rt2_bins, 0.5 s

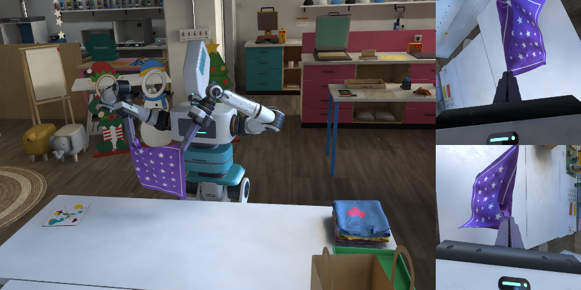R 532 -141 1140, 48 36 -80, 86 -3 50, 3. L 540 104 1139, 45 -39 -80, -86 3 -50, 2. Base. Camera 1940 759 1725, -88 -32 -35, -33 94 -4

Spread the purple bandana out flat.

0 128 128 128 127 128 128 247 128 128 128 128 128 128 255 129 128 128
